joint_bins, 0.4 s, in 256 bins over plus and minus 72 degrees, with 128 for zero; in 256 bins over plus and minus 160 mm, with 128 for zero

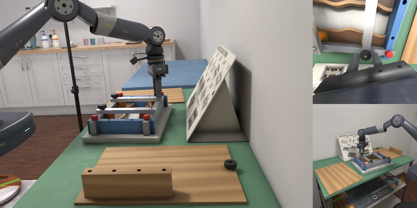R joints -35 65 40 0 74 -168, 583 361 99, 0 -1 -100, -38 92 -1, 37. Torso joints 509. Base. Camera 788 -715 379, -19 94 -28, 98 17 -7

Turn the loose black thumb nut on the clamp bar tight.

128 128 127 128 129 148 50 128 128 128 128
